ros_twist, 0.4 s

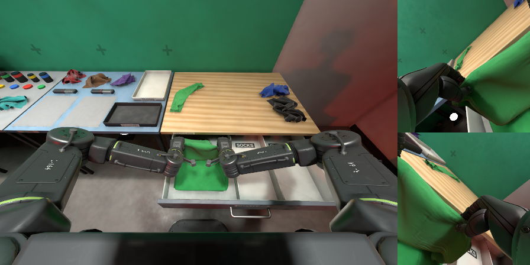R 489 -105 194, 39 0 -92, 92 -1 39, 3, tips 13 26 105, 18 42 106, 4 43 106, -11 40 103, -23 40 91. L 491 84 193, 39 0 -92, -92 1 -39, 1, tips 18 -36 102, 18 -52 107, 4 -47 106, -11 -41 103, -23 -41 92. Base. Head 0 52. Camera 129 0 773, 61 0 -79, 0 -100 0

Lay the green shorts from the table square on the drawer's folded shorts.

right_twist: {linear: {x: -0.038, y: 0.000, z: -0.023}, angular: {x: 0.00, y: 0.14, z: 0.00}}
right_gripper: {position: 0.000}
right_thumb: {thumb_x: 0.000, thumb_y: 0.000, thumb_z: 0.000}
right_index: {index_x: 0.000, index_y: 0.000, index_z: 0.000}
right_middle: {middle_x: 0.000, middle_y: 0.000, middle_z: 0.000}
right_ring: {ring_x: 0.000, ring_y: 0.000, ring_z: 0.000}
right_little: {little_x: 0.000, little_y: 0.000, little_z: 0.000}
left_twist: {linear: {x: -0.038, y: -0.001, z: -0.022}, angular: {x: 0.00, y: 0.13, z: 0.00}}
left_gripper: {position: 0.000}
left_thumb: {thumb_x: 0.000, thumb_y: 0.000, thumb_z: 0.000}
left_index: {index_x: 0.000, index_y: 0.000, index_z: 0.000}
left_middle: {middle_x: 0.000, middle_y: 0.000, middle_z: 0.000}
left_ring: {ring_x: 0.000, ring_y: 0.000, ring_z: 0.000}
left_little: {little_x: 0.000, little_y: 0.000, little_z: 0.000}
cmd_vel: {linear: {x: 0.000, y: 0.000}, angular: {z: 0.000}}
head: {pan: 0.00, tilt: 0.00}
